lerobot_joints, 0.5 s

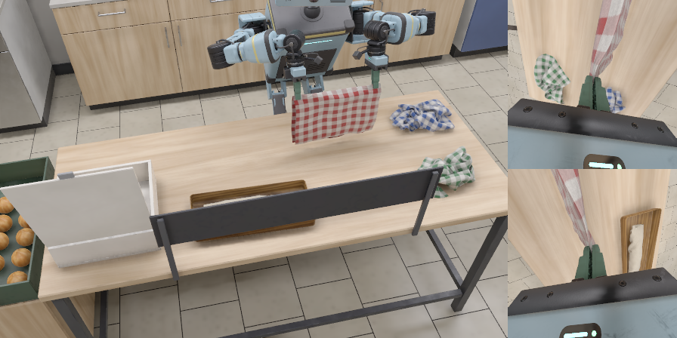R joints 139 36 -80 98 92 -100 -28, 548 -171 277, 30 1 -95, 95 -1 30, 3. L joints 143 32 -86 96 95 -96 -26, 548 139 275, 30 0 -96, -96 1 -30, 2. Torso joints 363. Base. Camera 1966 -582 1386, -69 11 -71, 19 98 -3
{"right_j1.pos": 138.6, "right_j2.pos": 36.1, "right_j3.pos": -79.7, "right_j4.pos": 97.5, "right_j5.pos": 92.5, "right_j6.pos": -100.2, "right_j7.pos": -27.8, "right_grip.pos": 2, "left_j1.pos": 143.1, "left_j2.pos": 31.7, "left_j3.pos": -86.1, "left_j4.pos": 95.9, "left_j5.pos": 95.5, "left_j6.pos": -96.4, "left_j7.pos": -25.7, "left_grip.pos": 2, "t1.pos": 363.4, "forward.pos": 0.0, "left.pos": 0.0, "turn_left.pos": 0.0}

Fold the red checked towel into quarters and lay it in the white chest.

{"right_j1.pos": 138.2, "right_j2.pos": 30.3, "right_j3.pos": -82.9, "right_j4.pos": 82.1, "right_j5.pos": 86.8, "right_j6.pos": -94.6, "right_j7.pos": -38.1, "right_grip.pos": 2, "left_j1.pos": 142.0, "left_j2.pos": 25.6, "left_j3.pos": -89.3, "left_j4.pos": 79.7, "left_j5.pos": 90.5, "left_j6.pos": -91.6, "left_j7.pos": -36.4, "left_grip.pos": 0, "t1.pos": 363.2, "forward.pos": 0.0, "left.pos": 0.1, "turn_left.pos": 0.0}
